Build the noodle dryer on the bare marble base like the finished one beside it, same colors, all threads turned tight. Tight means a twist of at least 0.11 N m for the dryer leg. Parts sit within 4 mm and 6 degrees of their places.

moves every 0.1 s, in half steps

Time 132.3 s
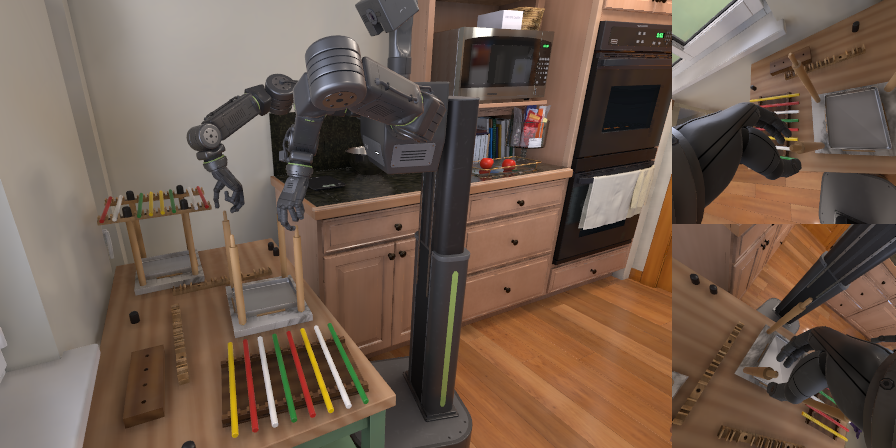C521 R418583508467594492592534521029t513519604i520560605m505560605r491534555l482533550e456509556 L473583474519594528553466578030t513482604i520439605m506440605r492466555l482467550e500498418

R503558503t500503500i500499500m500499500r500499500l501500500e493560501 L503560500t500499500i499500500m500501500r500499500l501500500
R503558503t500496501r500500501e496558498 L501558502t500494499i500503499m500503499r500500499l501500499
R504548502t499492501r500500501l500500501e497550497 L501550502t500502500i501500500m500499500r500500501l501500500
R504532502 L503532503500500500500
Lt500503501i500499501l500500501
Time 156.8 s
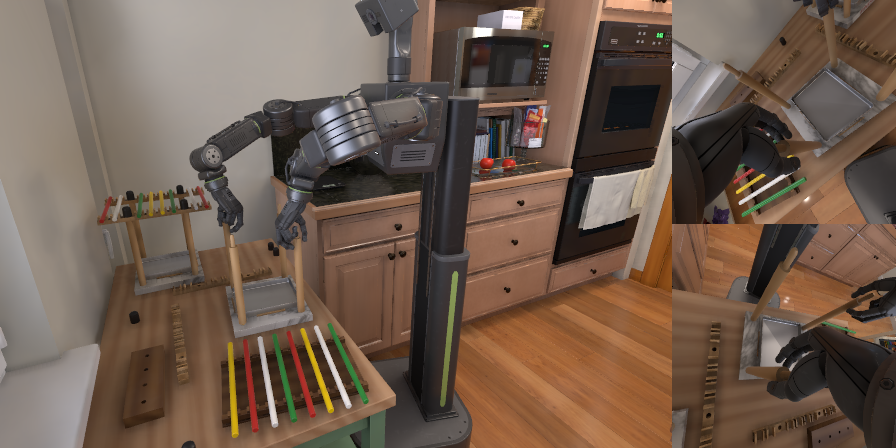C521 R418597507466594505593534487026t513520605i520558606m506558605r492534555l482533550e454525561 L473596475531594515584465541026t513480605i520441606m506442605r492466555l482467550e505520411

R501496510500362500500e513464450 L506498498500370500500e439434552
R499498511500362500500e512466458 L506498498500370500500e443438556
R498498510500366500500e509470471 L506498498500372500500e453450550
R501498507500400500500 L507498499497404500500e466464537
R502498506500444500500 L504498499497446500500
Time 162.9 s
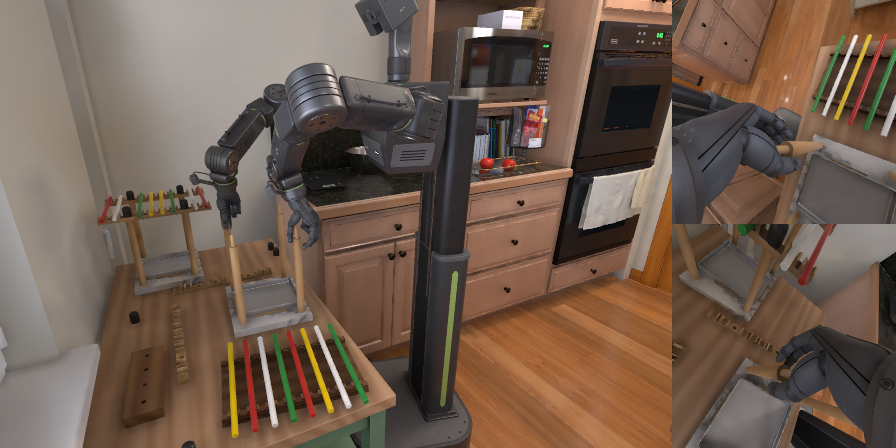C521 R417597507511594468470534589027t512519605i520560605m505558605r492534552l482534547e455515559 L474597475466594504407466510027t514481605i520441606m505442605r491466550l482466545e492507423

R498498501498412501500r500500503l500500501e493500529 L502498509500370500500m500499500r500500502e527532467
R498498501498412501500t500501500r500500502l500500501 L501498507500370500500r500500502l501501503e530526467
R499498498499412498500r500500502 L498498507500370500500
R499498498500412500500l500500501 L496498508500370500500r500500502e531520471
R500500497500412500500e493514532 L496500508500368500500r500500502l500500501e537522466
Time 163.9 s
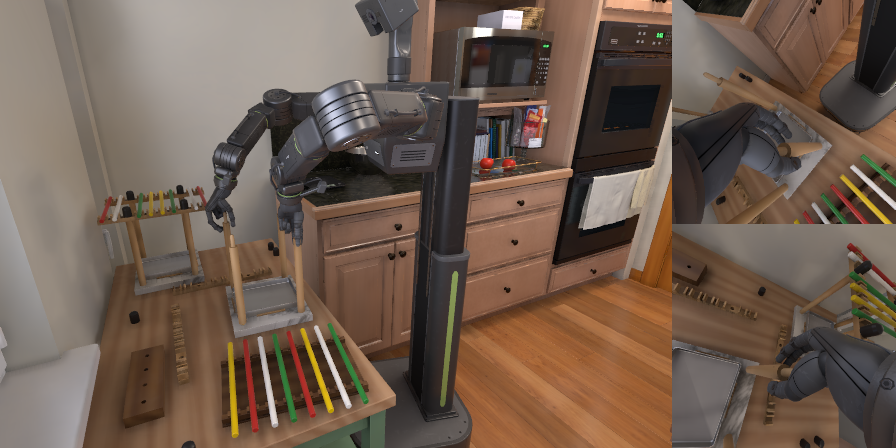C521 R417597507534594500406534502026t513520605i520559605m506558605r492534555l482533550e452518572 L473597475504594466513466407027t513480605i520441605m505442605r491466555l482468550e505514411

hold
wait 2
R501498502
hold
Rt500506500i500494500m500495500 Lt499493499i500504500m500505500
hold
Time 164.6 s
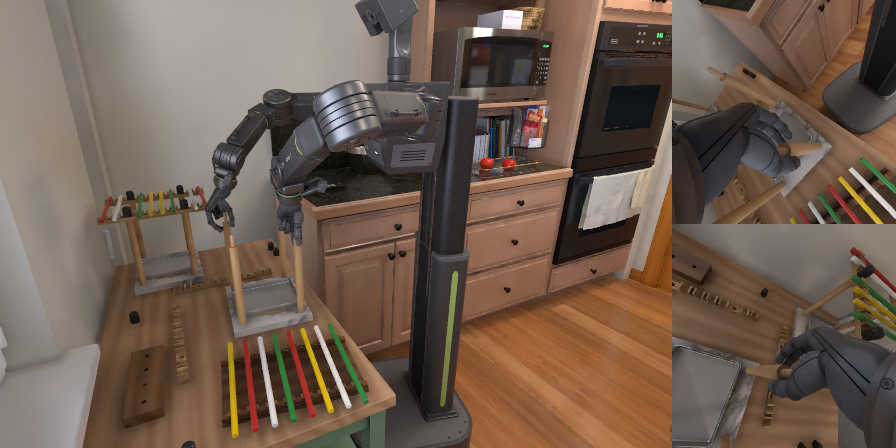C521 R417597507534594501406534498021t513523605i520556606m506556605r492534555l482532550e452518573 L473597475507594467518466408022t513478605i520443605m505444605r491466555l482468550e505514411

Rt500506500i500494500m500495500 Li500504501m500505500
Rt500505498i500498499m500498499 Lt500501500i500504500m500503500
Rt501510497i499496498m499496498r500500498l500501498 Lt500497499i499500500m500502499
Rt502515495i499493498m499493497l501500498 Lt501491498i499502499m500504498r500500499l500499499
Rr500500497l501500498 Lt501486496i499503498m500505497r500500498l501500498
Rt502515495l501501498 Ll501500498
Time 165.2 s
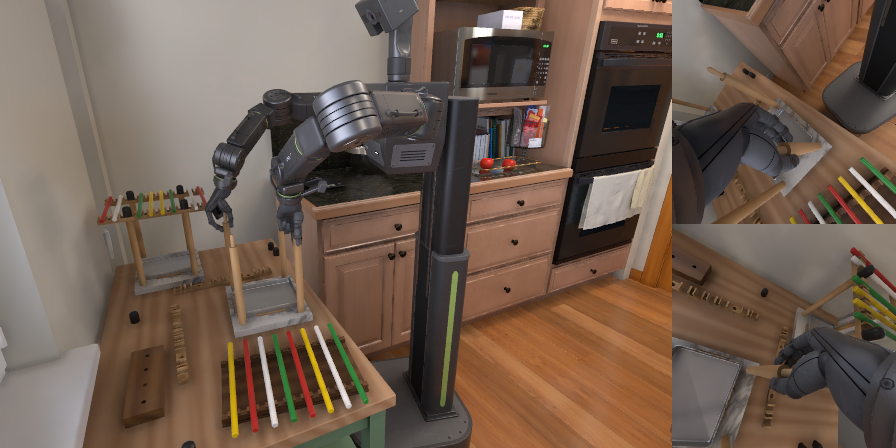C521 R417597507534594501406534498016t512525604i520553605m505554605r492534553l482533548e452518573 L473597475507594467518466408017t513476604i519447605m505446605r491466554l482467549e505514411

R503498503500514500500i499494498m500492497r500500498l501500498 L504500505498522501500t501487496i500503499m500507497r500500498l501499498
R502498506499540498500r500500498l500500498 L505500503498564501500r500500498l501500498
R502498506499562498500r500500498l500500498 L508500504498602501500r500500498l500500498
R504498507499574498500 L510498502500624500500t500485495i500504499m500508497r500500498l500500498
R505498506502576499500r500500498l500500498e502502472 L510498502499630498500r500500498l500500498e465500527
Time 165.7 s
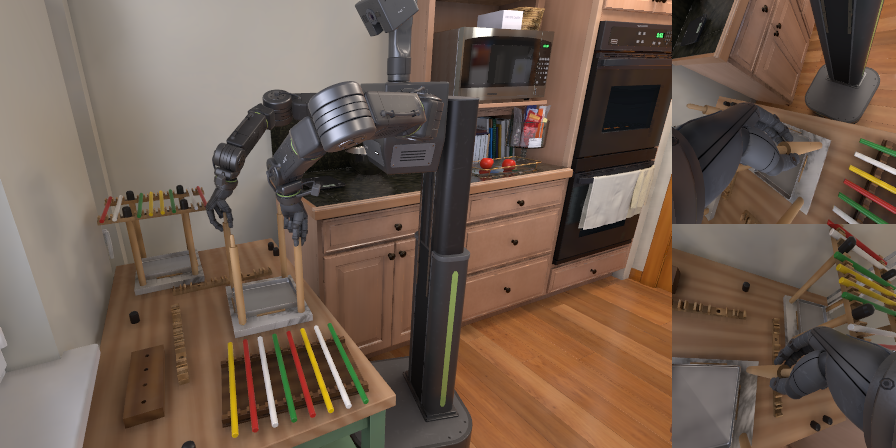C521 R417597507533594490410534526015t512526604i520553605m505554605r492534550l482533545e452519571 L473597475489594467472465410016t514475604i520448604m505447605r492466551l482467546e503514413

R505498506502578499500e502502472 L508498501499630498500r500500498e465494527
R505498506500578500500e503506469 L507500499499630498500i499503499r500499498l500499498
R506498508500578500500r500501499l500501499e504500471 L507498499500630500500e474498519
R506498508500578500500e506494466 L506498498500630500500e471496527
R507498505500578500500e506496464 L506500498497630500500t498486495r500499498l500499499
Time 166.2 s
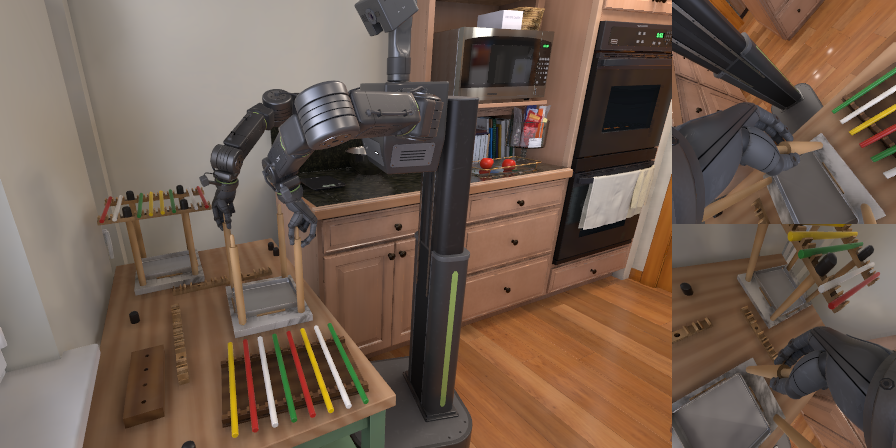C521 R417597507522594474440534572015t512526604i520553605m505554605r492534548l482534543e453518565 L473597475467594491410466473015t515475604i520448604m505447605r492465548l482466543e497514418

R507498505500578500500e508494467 L505500496497630500500
R508498506500578500500t503514496r500501499l500501499e507498468 L503498497497630500500e473472530
R508498506500576500500e507500471 L500498497498630501500e478464529
R510498505499578498500e507500468 L500498497498630501500t497485496m500507498
R507498505499564498500t506512497i498495499m500494498r499501499e506502474 L500498500498608501500
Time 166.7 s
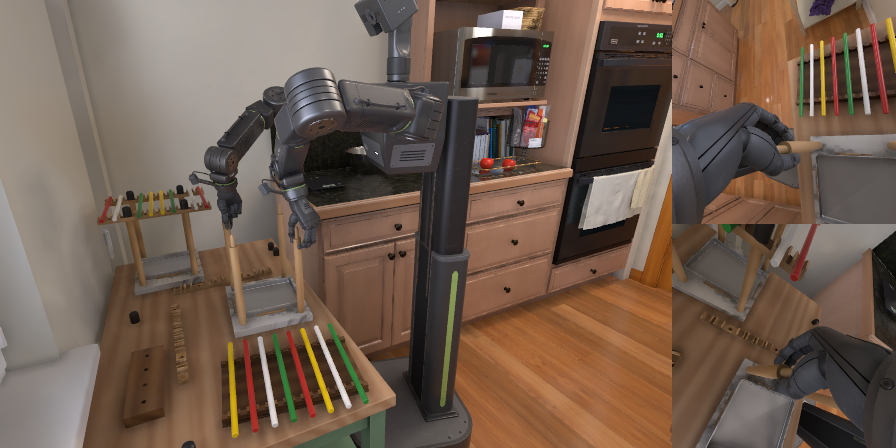C521 R418597507505594467485534593015t510526604i521552605m505554605r492535547l482535542e455516559 L473597474472594520422466553016t515476604i519448604m505447605r492464547l482465542e492508424

R504498502500538500500t507513496 L500498500498566501500
Rt507514496i498493498 Lt495486495i499505499
R500498503
Rt508514495
Lt493486495
Rt504507498i499496499m500498499 L503500503500498500500t496493498i500503499m500503499
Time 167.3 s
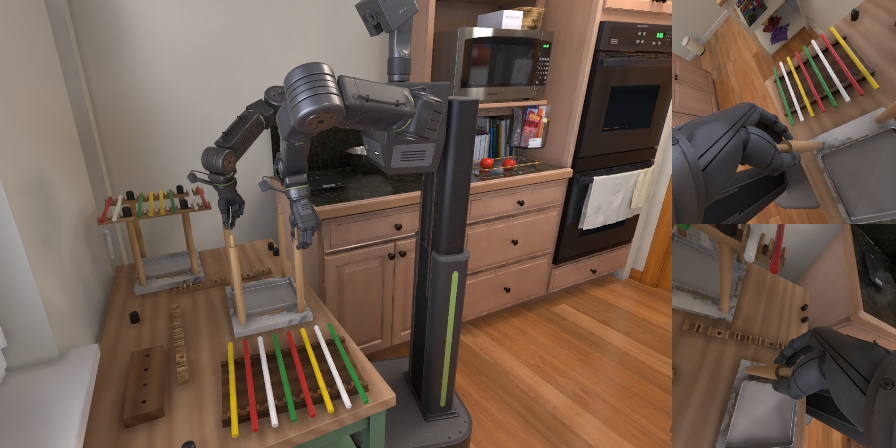C521 R418597507498594467506533594014t509526604i520553605m505552604r491536547l482535542e455516557 L473597474481594529448466578015t516475604i519447605m505448605r492464547l482465542e491507425

R500498503497494500500t500500501i500500501m500499500 L503500503500494500500t501500500i501500500m501500500
R500498503497490500500t500499500i500501500m500501500 L503500503500492500500t500501500i500499500m500499500
R500498503497488500500t501499500i500502500m500502500 L503498503500490503500t500501500i500498500m500498500
R497498503500464494500t501498499i500502499m500503500 L503498503497466505500t499501500i499497500m500497500
R496498501502424487500t501498500i500503500m500504500 L505498506491424511500t499502500i500497500m500497500e491504511
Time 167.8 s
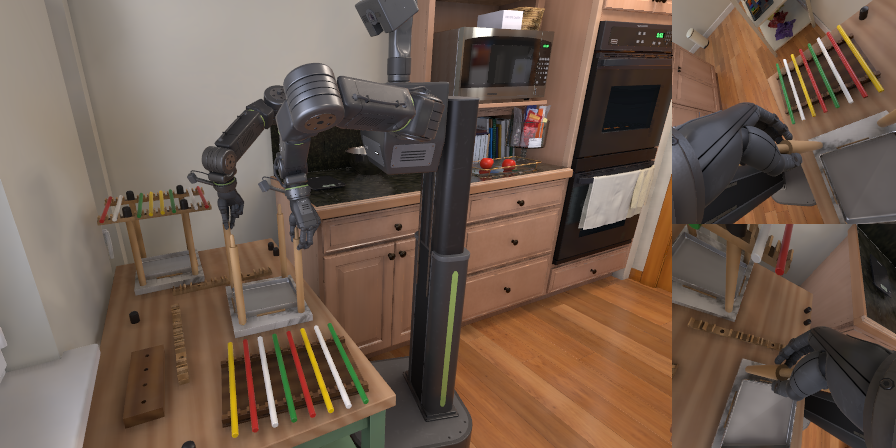C521 R418597508500594466501534594018t509524604i520555606m505553604r491536547l482535542e455516558 L473597475479594527443466575019t517477605i520445605m505447605r492464547l482465542e491507424

R493498498506386479500t500497500i500503500m500504500 L506500510482388513500i500498500e481508518
R495498497511368475500t501498500r500499501l500500501 L506500513476368512500i500501500e477510525
R495500497512388480500t502498501l501498502e502524490 L505500512478388508500i500501500m500497500r500501501l500500501e480510522
R499500498508432488500m500501501r500498505l500499503 L502498509487430506500t498501500i500500501r500502503l501502502
R501498502502472496500t502499500r500499504l501498505 Li500499501r500501505l500501503
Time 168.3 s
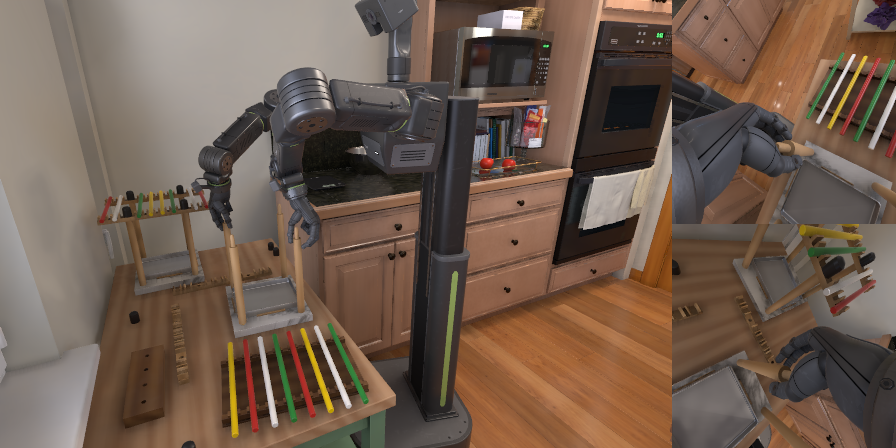C521 R417597507536592488436534569025t511520605i520558606m505558605r491535549l482534544e455519556 L474597475464593488407466515024t516479605i519443605m505442605r492466548l482466543e487509429

R504498502 Lt498501500
Rr500500502l500500503 L504500502500500500500t498500500i500499500r500500502l500500502
Rt501500500l500500502 Lr500500502l501501504
R501498502500500500500r500500502 Lt499500500
Rt501502500i500496500m500497500r500500503l501500502 Lt500497500i501504500m500503500r500500503l500500503
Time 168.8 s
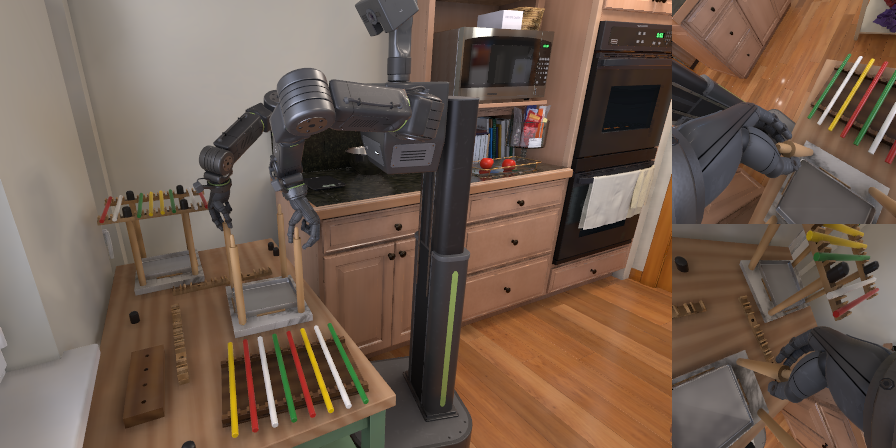C521 R417597507537592489434534567026t512520604i520558606m505558605r491534553l482533549e455519557 L474597475464592487407466512026t513480605i519442605m505442605r492466553l482467548e487509429

Rt500505500i500494500m500495500 L501498502t500495500i501505500m500505500
R503500503i500494500m500495500 Lt500495500i500506500m500505500l500500501
Rt500504500i500494500m500495500 Lt499500500i500506500m500505500
Rt500504499i499496499m500498499 Lt500498500i500502500m500501500
Rt502516495i498491497m500493497r500500498l500500498 Lt501487496i499506498m500504498r500500499l500500499
Rt503527489i497486494m499489494 Lt503474491i498510496m500509496r500500497l500500498
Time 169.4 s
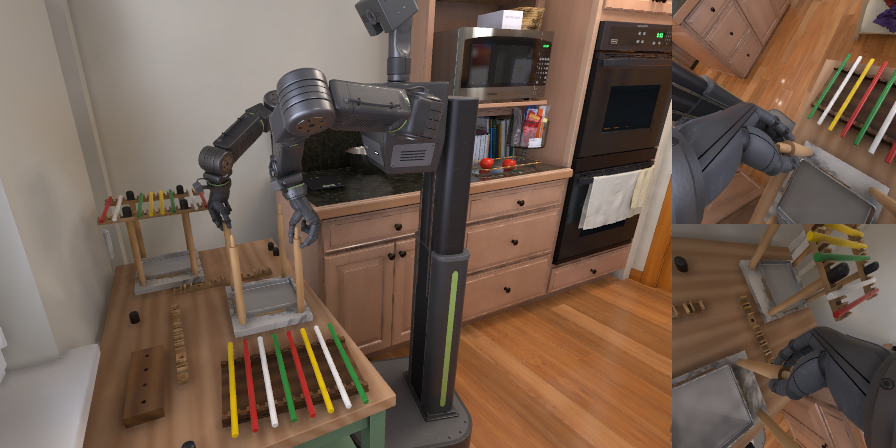C521 R417597507537592489434534567016t513524604i520553606m505552605r491534555l482533550e455519557 L474597475464592487407466512017t513477605i520448606m505448605r492466555l482467550e487509429

Rt503529487i498484493m499487493r500500498 Lt504468486i497515494m499513494l501500498
R504498502500502500500t503525490i498487495m500489495r500500498l501500498 L503498500500502500500t503473489i498513495m499512494l501499498
R504498502500516500500t502520493i498490497m500492496r500500498 L503498500500516500500t503479492i498509496m500509495r500500498l501499498
R504498505500532500500r500500498l501500498e504504489 L503498500500530500500r500500498l500500498
R504498505500542500500r500500498l500500498e506500485 L504498499498542501500m500509496r500500498l500500498
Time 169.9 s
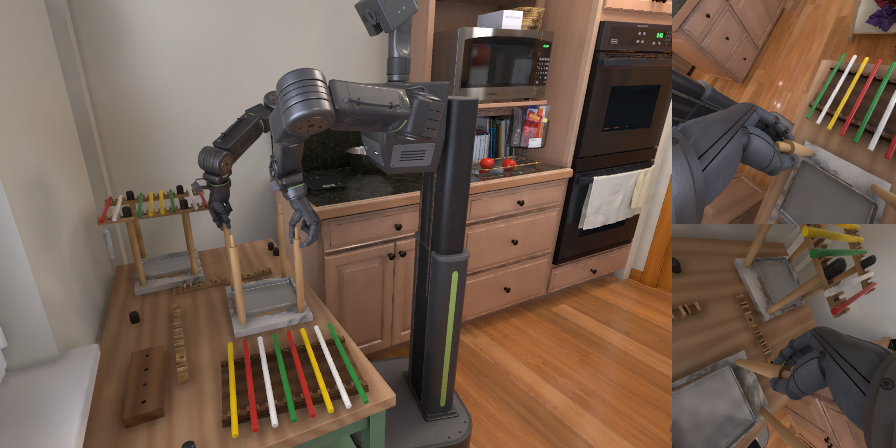C521 R417597507535593486439534572015t512525604i520553605m505552605r491534552l483533547e455519556 L473597475464593490408466519015t513475604i520448605m505448604r492466551l483466546e487509429

R504498505500546500500i498489496r500500498l500500498e507494481 L503498497498546501500t502477491i498512496m500510496r500500498l500500498e497492505
R505498506499546498500t504522491i498488495m500490496r500500498l500500498e507494481 L503498497498548501500t501474489i498514495m500512495r500500498e496486508
R507498505499546498500t506525489i498487495m500489495r500501498e506496482 L503498497500548500500t501471487i498515494m500512494r500499498l500500498e494472518
R507496505499546498500t507528487i497486494m500487494r500501498l500501498e504500483 L503498497501548502500t500471487l500499498
R507496505500548500500i497487495e506500485 L502498496500548503500t499471487
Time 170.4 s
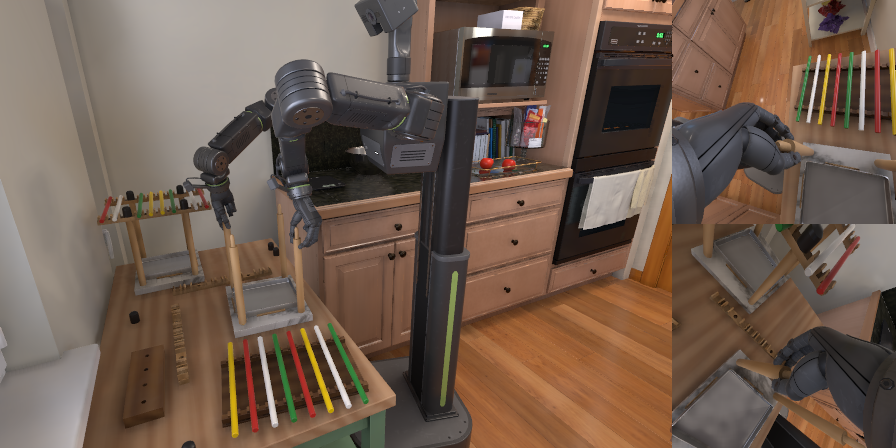C521 R417597507528593475467534588014t510525604i521551605m505552604r492535548l482533544e457517552 L474597475463593503420466550014t517475604i520448605m504449604r492465548l482466544e486505431

R507496505500548500500r500501499e506500485 L502498496500548503500t498471487r499499499
R505498503500548500500t508528488r500501499l500501499e507502484 L500498497498548501500
R505498503499548498500 L500496497498546501500
R507498505497548500500t510528487r500501499e502500490 L500496497498548501500t496471487m501510495r500499499
R507498505497546500500e502500496 L499498498500548503500
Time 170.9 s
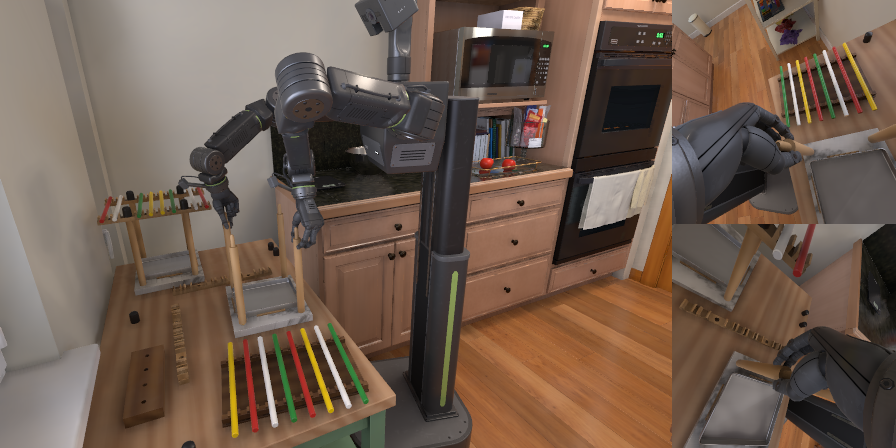C521 R417597508517593467500533594014t508525604i521551605m505553604r492536547l482535543e458517550 L474597475466593516442466574013t518475604i520448605m503451603r491464547l482465543e486502432

R507498505497544500500e500502500 L499498498500546503500
R505496503499532498500t512528487i496487495e500506497 L499496498500532503500t493471486m501508496
hold
hold
Rt513528487 Lt494472487i497517494
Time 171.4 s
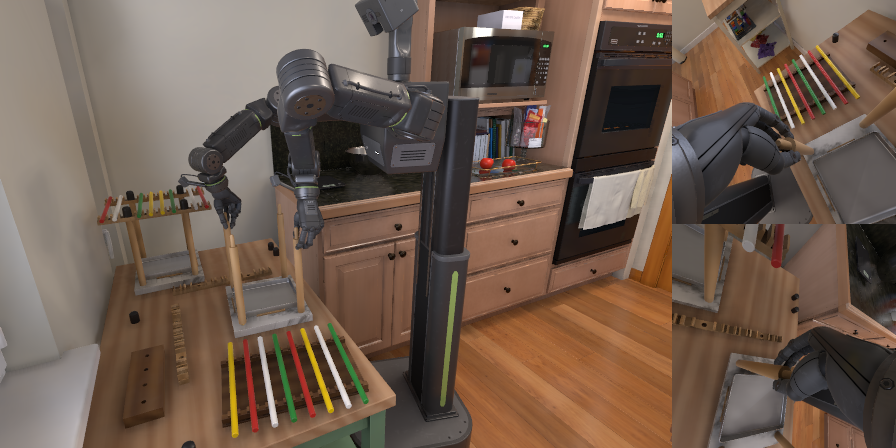C521 R418597508510593465519533592014t508525604i520551605m505552604r492536547l482535543e458516549 L474597475470593522459466585012t516474604i521447605m504452603r491464547l482465543e487501432

hold
Rt511522491i498489496m499491496 Lt497479492i497513496m501505498
Rt504508498i499496499m500497499 Lt498493498i499504499m500502499
R503496503t500499500i500501500m500501500 Lt500501500i500499500m500499500
Rt500499500m501502500 L500496500t500501500m500498500
R503496503t500499500i499502500m500503500 Lt500501500i500498500m500497500
Rt500499500i499502500m500503500 Lt500502499m500497500
R504494502t501495500i500505500m500506501r500499501l500500501 L500494500t500506500i500495500m500493501r500501501l500500501
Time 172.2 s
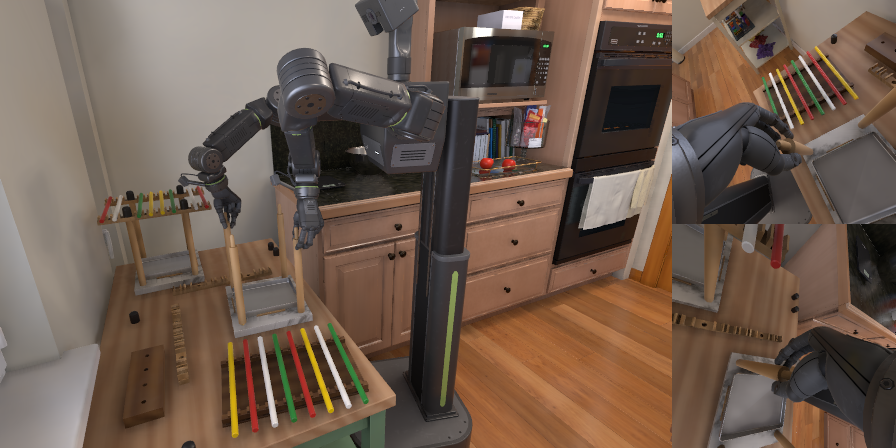C521 R417597508510593464520534592020t508522604i520555605m505555604r492536547l482535543e458516549 L474597475470593523460466585018t516477604i521444605m503449603r491464547l482465543e487501431

R504480502t503491500i500509500m500508501 L501480502t498508500i499493500m501489501l501502502
R503460503t503494500i500507500r500498505l500499503e505470496 L503460503t498506500r500502505l500501504
R503440503t503497500r500499504l501497504e509452492 L503438503t497503500m502495501r500501503l500501503
R503430503498496501500l501499505e514440491 L503418503m501498501r500501506
R505434503498476501500r500500502 L500394500500490503500l500500503e546418495
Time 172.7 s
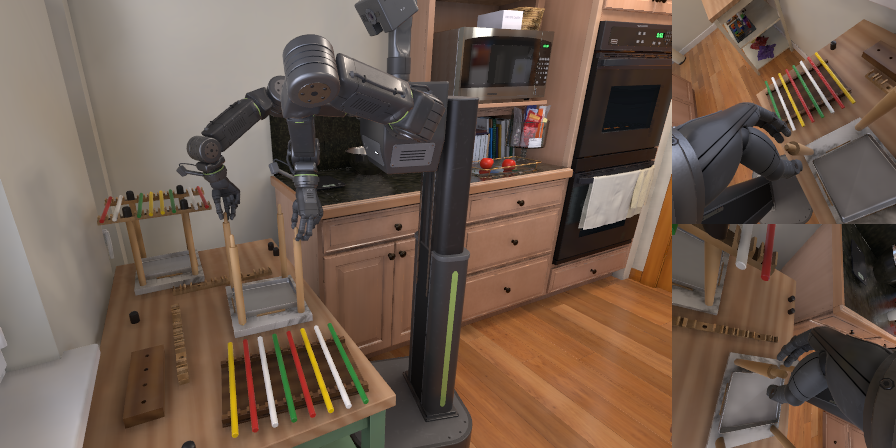C521 R417590508510593464520534592035t512515604i520563605m505562605r492534551l482533546e459508549 L473589475469592523460466585034t514484604i520437605m505438605r492466551l482467546e491495429

R508444504500450500500t501501501e505460509 L495384497501478507500e554406502
R512458505501428502500r500500502l500500501e497472524 L485410492500454516500e544426505
R515466508500418503500e491480539 L478450487501432523500r500500501l501500501e521462506
R518476509500414503500r500500502l500500501e489484549 L473480481499418527500
R519480507498412501500l500500501 L473492478499412530500
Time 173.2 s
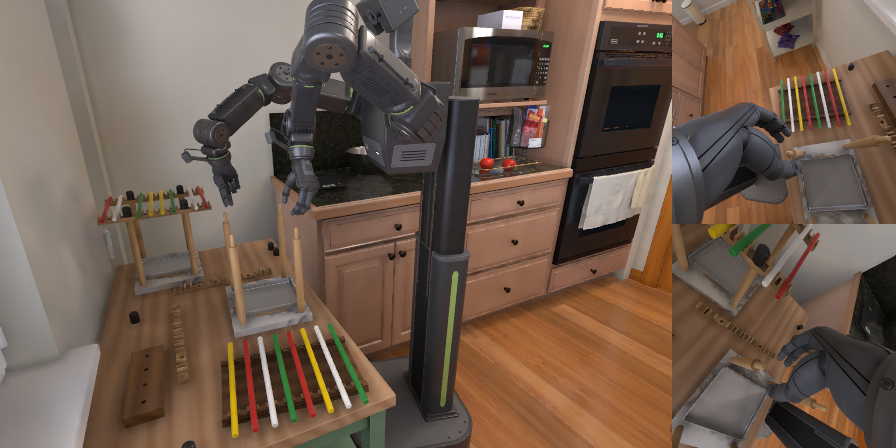C521 R420579509525593473473534590034t513516605i520563605m505563605r492534554l482533549e458500555 L470571471453588509437459566035t513485604i520437605m505437605r492466555l482467549e499481430

R522484505497412503500 L478494477499412530500l500500501
R525486505497412503500r500500501 L482494476497412531500
R526488506497414503500 L485492473496412532500e493496511
R526490506498414501500 L488494473495412531500e493494514
R525494508498414501500 L489494475496412532500e493494514
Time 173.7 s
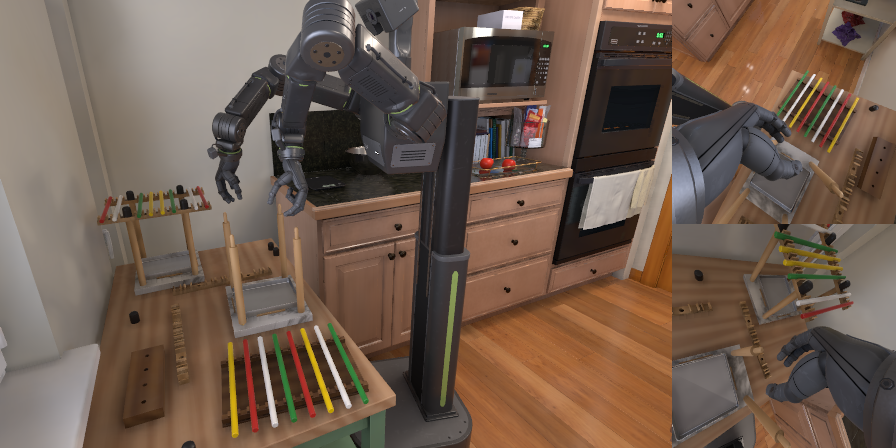C521 R425576510536593492422534553034t513516605i520563605m505563605r492534555l482533550e458494564 L464569464440574470420442516035t513485604i520437605m505437605r492466556l482467550e498480432

R525496508497412500500e490502550 L490494479496414532500e493496511
R525496508497412500500e487514558 L492494481497414534500e495496510
R525496508496414501500e489514559 L493496482497414534500e493498511
R526496506496414501500e495508549 L494496484497412534500
R526496506496414498500e496504545 L498496486497412534500e493508501
